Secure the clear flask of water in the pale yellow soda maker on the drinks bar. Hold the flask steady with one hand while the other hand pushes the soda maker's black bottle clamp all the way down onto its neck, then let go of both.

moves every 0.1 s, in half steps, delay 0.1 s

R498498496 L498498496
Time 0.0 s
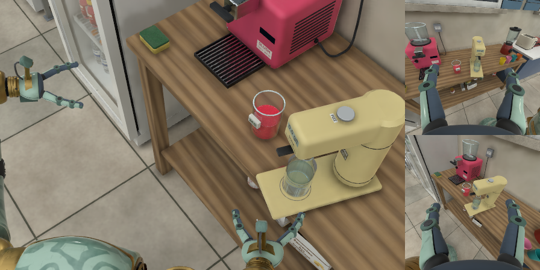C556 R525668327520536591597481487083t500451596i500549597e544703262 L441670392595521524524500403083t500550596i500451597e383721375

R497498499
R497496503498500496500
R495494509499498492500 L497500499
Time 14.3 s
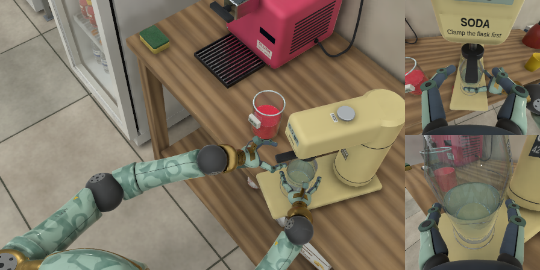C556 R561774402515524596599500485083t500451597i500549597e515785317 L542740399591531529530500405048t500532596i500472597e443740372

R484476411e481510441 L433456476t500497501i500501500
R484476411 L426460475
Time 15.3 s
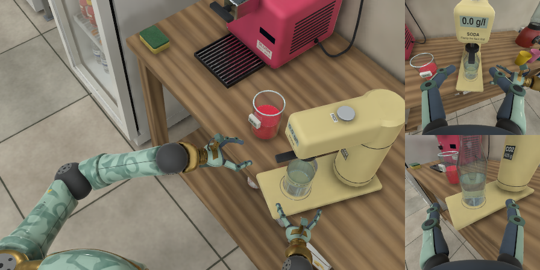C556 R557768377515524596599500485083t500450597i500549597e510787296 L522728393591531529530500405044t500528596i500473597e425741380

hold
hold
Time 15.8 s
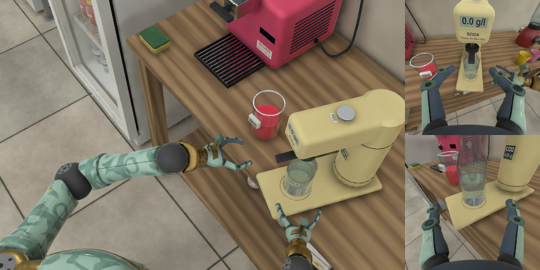C556 R557768377515524596599500485083t500450597i500549597e510787296 L522728393591531529530500405044t500528596i500473597e425741379

done
